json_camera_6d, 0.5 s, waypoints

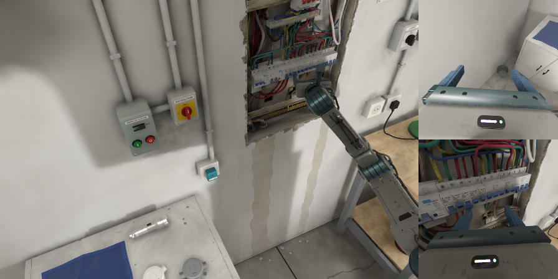R 366 -228 1120, 7 -53 85, 99 -4 -11, 74. L -213 710 121, -69 39 61, 45 -44 78, 110. Camera 1103, -9 -73 -68
{"right": {"position": [0.366, -0.228, 1.120], "rotation": [-0.094, -0.849, -0.520, 0.993, -0.042, -0.111], "gripper": 0.074}, "left": {"position": [-0.213, 0.710, 0.121], "rotation": [-0.572, -0.811, -0.123, 0.450, -0.436, 0.780], "gripper": 0.110}}

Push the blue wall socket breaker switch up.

{"right": {"position": [0.372, -0.229, 1.087], "rotation": [-0.073, -0.837, -0.543, 0.994, -0.017, -0.106], "gripper": 0.074}, "left": {"position": [-0.213, 0.714, 0.119], "rotation": [-0.572, -0.811, -0.126, 0.449, -0.438, 0.779], "gripper": 0.110}}
